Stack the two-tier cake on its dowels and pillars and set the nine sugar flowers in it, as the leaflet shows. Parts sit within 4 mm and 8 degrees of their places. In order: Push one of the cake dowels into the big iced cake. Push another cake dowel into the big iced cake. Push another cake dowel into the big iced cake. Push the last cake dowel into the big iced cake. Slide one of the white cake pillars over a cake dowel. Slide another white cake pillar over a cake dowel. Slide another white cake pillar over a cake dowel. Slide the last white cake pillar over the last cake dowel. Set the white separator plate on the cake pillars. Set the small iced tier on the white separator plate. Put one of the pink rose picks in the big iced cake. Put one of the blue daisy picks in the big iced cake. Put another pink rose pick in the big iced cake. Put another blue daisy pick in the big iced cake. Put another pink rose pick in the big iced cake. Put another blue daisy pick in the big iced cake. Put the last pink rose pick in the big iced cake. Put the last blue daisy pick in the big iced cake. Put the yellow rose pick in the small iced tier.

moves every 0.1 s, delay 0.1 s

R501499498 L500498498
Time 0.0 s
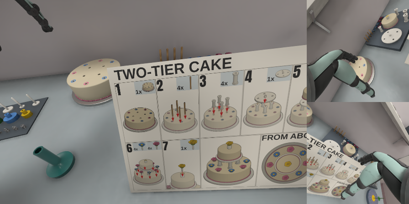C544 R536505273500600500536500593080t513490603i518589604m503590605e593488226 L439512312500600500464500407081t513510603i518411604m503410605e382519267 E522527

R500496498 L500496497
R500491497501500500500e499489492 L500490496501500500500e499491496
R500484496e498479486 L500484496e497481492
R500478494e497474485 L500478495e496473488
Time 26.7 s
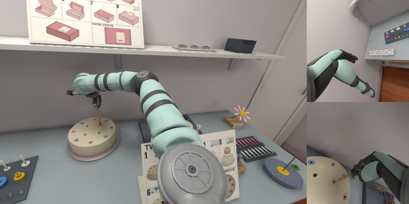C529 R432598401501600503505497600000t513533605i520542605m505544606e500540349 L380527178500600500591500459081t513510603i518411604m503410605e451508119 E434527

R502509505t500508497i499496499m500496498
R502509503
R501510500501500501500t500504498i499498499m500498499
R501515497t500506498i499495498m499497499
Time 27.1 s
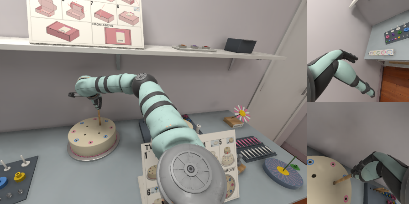C529 R432601403500600503505497600000t513536604i520541605m506542605e499542349 L380527178500600500591500459081t513510603i518411604m503410605e450508119 E434527

R500522497t500506498
R500526499
R500527500
R500527501
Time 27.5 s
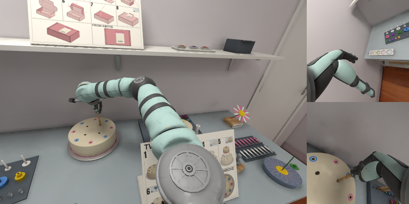C528 R431608403500600504505496600000t513537604i521540605m505542605e497545351 L379528179500600500591500459081t513510603i518411604m503410605e450508121 E434527

R501524501
R502517501
hold
hold
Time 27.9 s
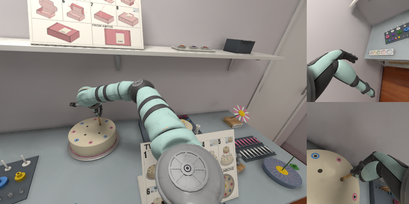C528 R431612403499600504505496600000t513539603i521540605m505542605e496547351 L379528179500600500591500459081t513510603i518411604m503410605e450508121 E434527

R501513503
hold
hold
R502493501t500501500i498498499m500498498e502492500
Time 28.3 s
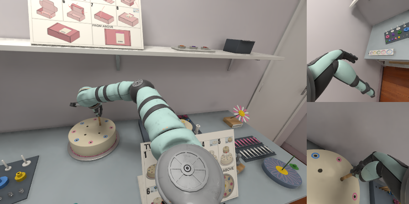C528 R431612403499600504505496600000t513539603i521540605m505543605e496548351 L379527179500600500591500459081t513510603i518411604m503410605e450508121 E434527

R505477502500501500500t500493502i500504501m501505500e507484501
R517479512t500486501i500515501m501514500e517486503
R533492520500502501500t501483501i502519501m501517501
R543500525i501518500
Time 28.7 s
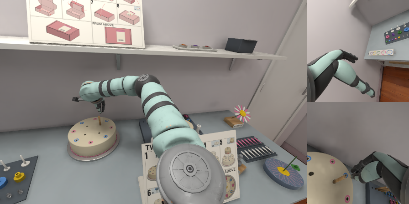C529 R437607405499600504506496600006t512529605i521546606m505550605e502543349 L380527178500600500591500459081t513510603i518411604m503410605e451508119 E434527

R544503528499502500500i499510499
R544505529499503499500
R544506529499503499500
R545505526500503500500
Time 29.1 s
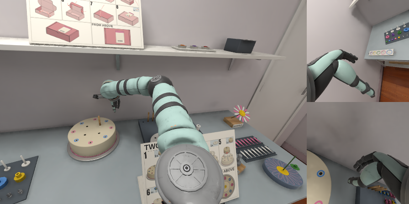C529 R456609418499600503510497599028t513519605i520560605m506560606e512544353 L379527178500600500591500459081t513510603i518411604m503410605e450508119 E434527

R547504523500503500500
R549504519499502500500
R550505517499502500500
R551505515500503500500
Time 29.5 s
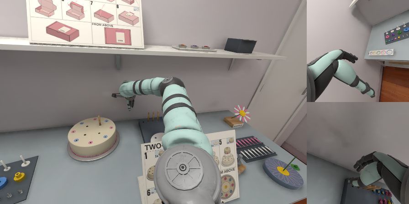C529 R477612427499600501514499599028t513519605i520560605m506560606e523544353 L379527178500600500591500459081t513510603i518411604m503410605e450508119 E434527

R550504514500503500500
R546504512499503500500
R541505510
R529508507500501500500
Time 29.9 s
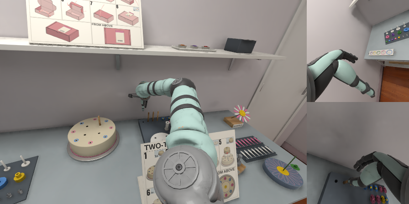C529 R498615434499600500518500598028t513519605i520560605m506560606e532544352 L379527178500600500591500459081t513510603i518411604m503410605e450508119 E434527

R517510503
R507506501500501499500
hold
hold
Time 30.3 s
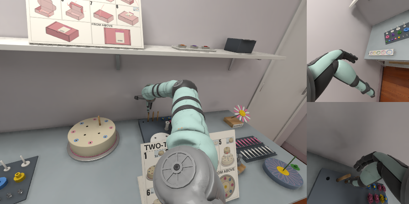C529 R504619436500600500519500598028t513519605i520560605m506560606e534546352 L379527178500600500591500459081t513510603i518411604m503410605e450508119 E434527

R501498498
hold
R501499499
R500505499
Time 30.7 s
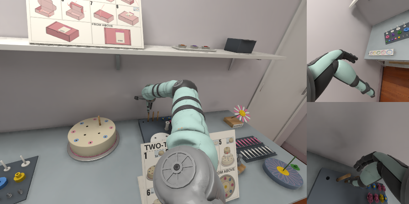C529 R504619435500600500519500598028t513519605i520560605m506560606e534546352 L379527178500600500591500459081t513510603i518411604m503410605e450508119 E434527

R500512499
R501518500e490507501
R500521499
R500519499
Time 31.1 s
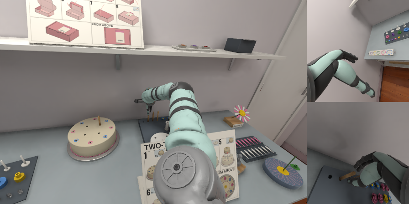C529 R504627435500600500519500598028t513519605i520560605m506560606e531549353 L379527178500600500591500459081t513510603i518411604m503410605e450508119 E434527

R501517499
R500512499
R501506499
hold
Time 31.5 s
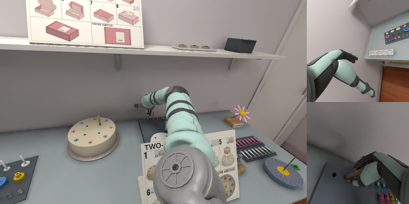C529 R504633436500600500519500598028t513519605i520560605m506560606e529552354 L379527178500600500591500459081t513510603i518411604m503410605e450508119 E434527

R501499498
hold
hold
R500498499t500505499i500498500m500496499
Rt500508499i500496500m500494499
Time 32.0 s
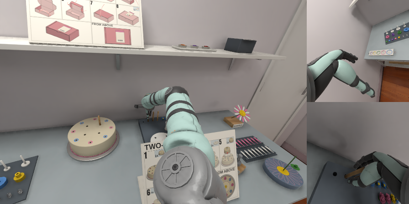C529 R505633435500600500519500598028t513519605i520560605m506560606e529553354 L379527178500600500591500459081t513510603i518411604m503410605e450508119 E434527

Ri500496500m500494500
Ri500496500m500495500
Rt500503500i500496500m500495500
Ri500496500m500495500
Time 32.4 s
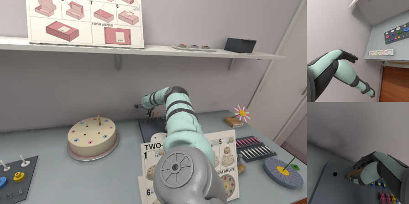C529 R504633436500600500519500598015t513526604i520555605m506553605e528553354 L379527178500600500591500459081t513510603i518411604m503410605e450508119 E434527

Rt499503500i500496500m500495500
Rt499503500i500495500m500495500
Rt500503500i500495500m500495500
Rt500503500i500495500m500495500
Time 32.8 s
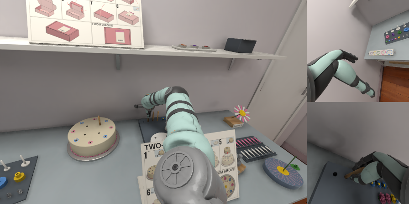C529 R504633436500600500519500598006t513529604i520549605m506546605e528553354 L379527178500600500591500459081t513510603i518411604m503410605e450508119 E434527

Rt500504500i500495500m500496500
Rt500502499i500499499m499499499
Rt501506498i499498499m499499499
hold
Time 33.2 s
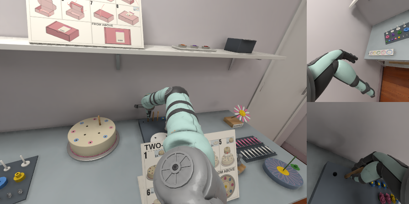C529 R504633436500600500519500598003t512530604i520548606m505544605e528553354 L379527178500600500591500459081t513510603i518411604m503410605e450508119 E434527

R501496499i499496499m500498500
R501485499t500503500
R501472499500499501500
R501464498t500504499
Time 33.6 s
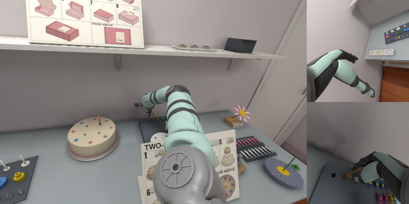C529 R505629435500600500519500598002t512531604i520548606m505543605e529551353 L379527178500600500591500459081t513510603i518411604m503410605e450508119 E434527

R500462498500499500500
R500457498500498500500
R498454495500497500500
R490460482500496500500
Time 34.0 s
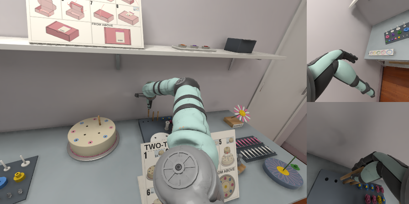C529 R504612435500600500516500599002t512531604i520548606m505542605e535543352 L379527178500600500591500459081t513510603i518411604m503410605e450508119 E434527

R482469469500496500500t501505498
R476481461500496500500t501506498i499495498m500499499
R473491457500496500500
R472496455499497500500
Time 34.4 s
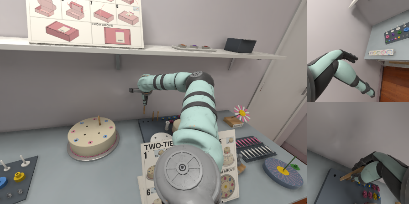C529 R496601422500600501510499599001t512531604i520548605m505542605e544536348 L379527178500600500591500459081t513510603i518411604m503410605e450508119 E434527

R471499455499497500500
R470500456499496500500
R470500456499496500500
R466499460499496500500
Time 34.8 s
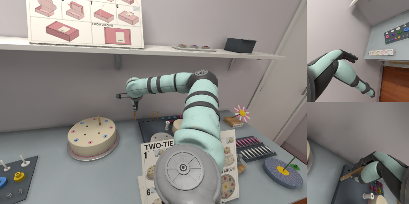C529 R483600403500600501505499600001t512531604i520548605m505542605e546535347 L379527178500600500591500459081t513510603i518411604m503410605e450508119 E434527

R461499466499496500500
R455500476499496500500t501505499e468503509
R451499487499496500500i499496499
R449498497500496501500t501504499m500500501
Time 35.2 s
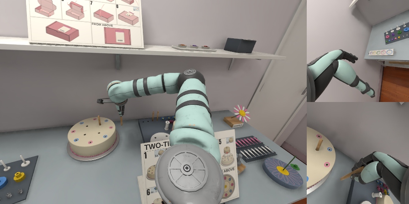C529 R464600391500600500499500600001t512531604i520548605m505542605e537536350 L379527178500600500591500459081t513510603i518411604m503410605e450507120 E434527

R450499503500496501500t501505499
R450498506500496501500t501506498i499495498m500499500
R450498508500496501500i499494498
R450498508501496500500m500498499
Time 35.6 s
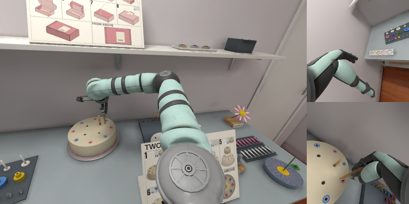C529 R441600392500600499493501600001t512531604i520548606m505542606e518539352 L380527178500600500591500459081t513510603i518411604m503410605e450508119 E434527

R451499508501496500500t501506498
R454499508501496501500m500499499
R461500507501497501500
R475507504501498501500
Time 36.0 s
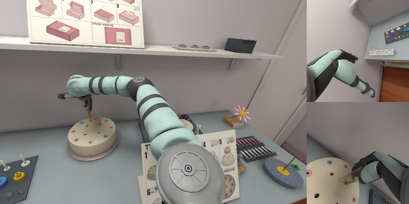C529 R420600396500600499487501599000t512532604i520548606m505541605e496545349 L380527178500600500591500459081t513510603i518411604m503410605e451508119 E434527

R490514502
R499510502t501505499m500501501
Rt501504499
R502499500
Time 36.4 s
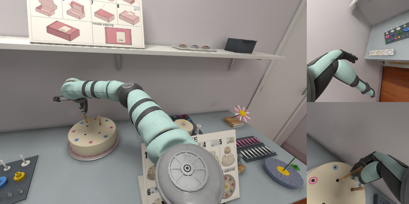C529 R415604397500600500486500599001t512532604i520548606m505542605e488549346 L380527178500600500591500459081t513510603i518411604m503410605e451508119 E434527

hold
R501500499
R500506497503500501500e500499499
R500513496505499501500
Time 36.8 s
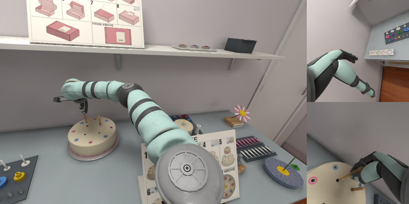C529 R415605397499600501486499599001t512531604i520548606m505542605e488550346 L380527178500600500591500459081t513510603i518411604m503410605e451508119 E434527

R501512497
R502508498501500500500
R501505500
R501504500
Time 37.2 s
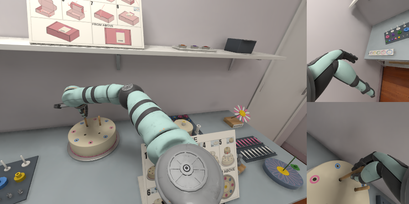C529 R415611397499600505485495599001t512531604i520548606m505542605e488551346 L380527178500600500591500459081t513510603i518411604m503410605e451508119 E434527

R501503499
R501502499
hold
Rt502505498m500499499
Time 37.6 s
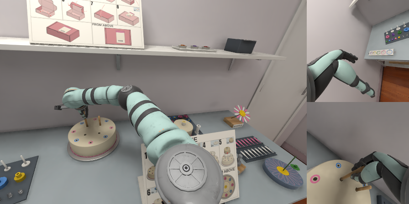C529 R415612397499600505486495599001t512532604i520548606m505542605e488552346 L380527178500600500591500459081t513510603i518411604m503410605e450508119 E434527

Rt502506498
hold
Rt501505499i499496499
R501500499t500501500i500499500
Rt500499500i500501500m500501500
Rt500498500i500501500m500502501
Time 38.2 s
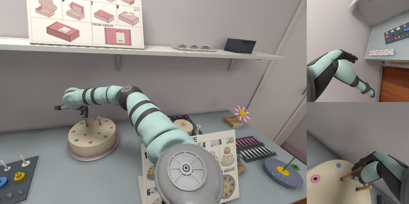C529 R415613397499600505485495599001t512531604i521548606m505541605e488552346 L379527178500600500591500459081t513510603i518411604m503410605e450508119 E434527

R501499500t500498500i500502500m500503501
Rt500497500i500502500m500504501
Rt500494500i500505499m500508500
Rt501489500i499510499m500515500
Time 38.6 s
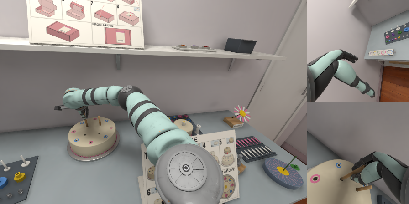C529 R415613397499600505485495599006t512529604i521551606m505545605e488552346 L380527178500600500591500459081t513510603i518411604m503410605e451508119 E434527

Rt501492500i499508500
hold
hold
hold
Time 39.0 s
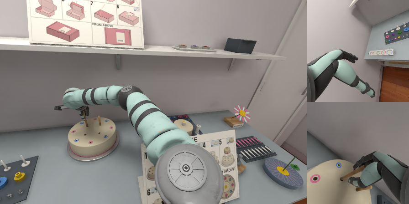C529 R415613397499600505485495599026t513520604i520559606m505559605e488552346 L380527178500600500591500459081t513510603i518411604m503410605e451508119 E434527

R501497499
R501490499
R501482499
R502475499
R502471500
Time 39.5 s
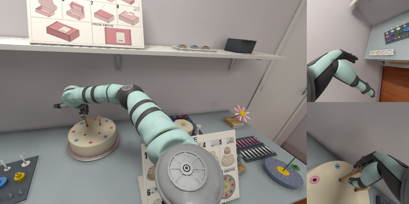C529 R415609396499600505485495599027t513520604i520559606m505559605e488550346 L380527178500600500591500459081t513510603i518411604m503410605e451508119 E434527

R501474499
R501481499
R501489500
hold
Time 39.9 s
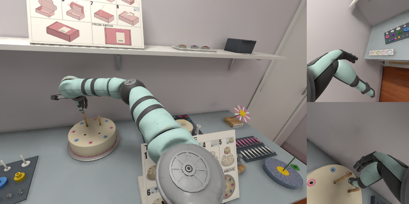C529 R415598397499600505485495599027t513520604i520559606m505559605e489546346 L380527178500600500591500459081t513510603i518411604m503410605e450508119 E434527

hold
R501499499
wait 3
R502499499
hold
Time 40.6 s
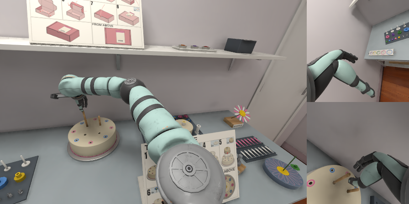C529 R415598397499600505485495599027t513520604i520559606m505559605e490546346 L380527178500600500591500459081t513510603i518411604m503410605e451508119 E434527

hold
hold
Rt500505501i500494500m500495500
hold
Rt500505500i500493500m500495500
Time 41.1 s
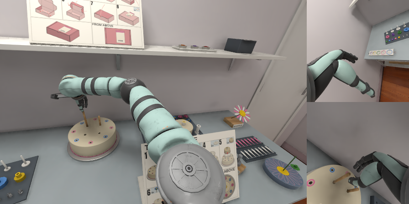C529 R415598396499600505485495599020t513523605i520555606m505556605e490546346 L380527178500600500591500459081t513510603i518411604m503410605e451508119 E434527

Rt500506500i500493500m500495500
Rt500506500i500493500m500495500
Rt500505500i500493500m500495500
Rt500506499i500493499m500494499
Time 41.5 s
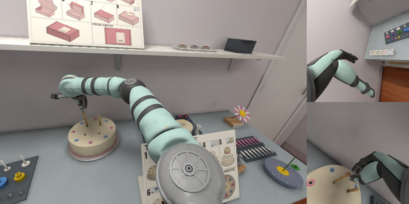C529 R415598396499600505485495599007t513529605i520548606m505550606e490546346 L380527178500600500591500459081t513510603i518411604m503410605e451508119 E434527

Rt500506499i500494499m500494499
Rt500505500m500495500
Rt500504500m500496500
R499500500t500502500m500501500
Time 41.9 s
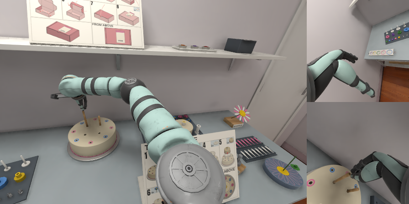C529 R415598396499600505485495599000t513534605i520542605m505544605e490546346 L380527178500600500591500459081t513510603i518411604m503410605e451508119 E434527

R497504502t500505498i499497499m500498499
R497507502t501508497i499495498m500496498
R499508501
R501510500t500502499i499498499m500499499
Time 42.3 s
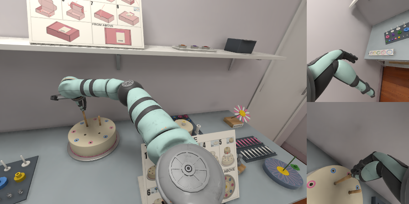C529 R414601397499600505485495599000t513537604i520542605m505543605e488548346 L380527178500600500591500459081t513510603i518411604m503410605e451508119 E434527

R503517500t500505498i498496499m499497499
R504523501
R504528502t500503499
R503532504
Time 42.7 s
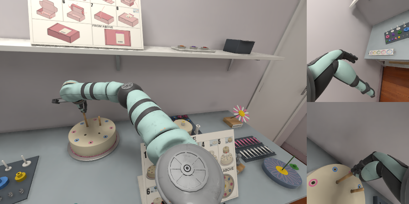C528 R413605398498600506485494599000t513542601i521544606m505543605e487550347 L379528179500600500591500459081t513510603i518411604m503410605e450508121 E434527

R502532504
R501528502
R501522501
hold
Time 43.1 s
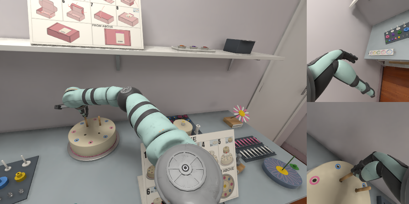C528 R414612398498600506486494599000t513542601i520544606m505543605e486554347 L379528179500600500591500459081t513510603i518411604m503410605e450508121 E434527

hold
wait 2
R501515502
R501517502
R502519503
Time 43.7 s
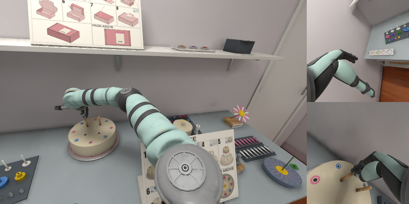C528 R414612398498600506486494599000t513542601i520544606m505544605e486554347 L379527179500600500591500459081t513510603i518411604m503410605e450508121 E434527

R501520503
hold
hold
hold
